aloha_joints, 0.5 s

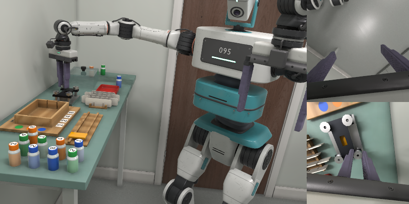R joints 106 71 -110 58 -83 89 -28, 453 -618 64, 0 0 -100, 26 -97 0, 23. L joints -36 134 49 95 124 -91 36, 445 294 229, 0 0 -100, 0 100 0, 128. Torso joints 323. Base. Camera 1091 481 457, -71 -61 -34, -67 74 9
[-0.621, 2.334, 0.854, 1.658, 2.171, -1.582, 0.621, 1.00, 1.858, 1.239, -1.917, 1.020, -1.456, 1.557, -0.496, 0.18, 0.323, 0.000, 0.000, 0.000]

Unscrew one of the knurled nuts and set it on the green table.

[-0.622, 2.334, 0.854, 1.658, 2.171, -1.582, 0.621, 1.00, 1.822, 1.239, -1.862, 1.017, -1.477, 1.569, -1.646, 0.00, 0.324, 0.000, 0.000, 0.000]
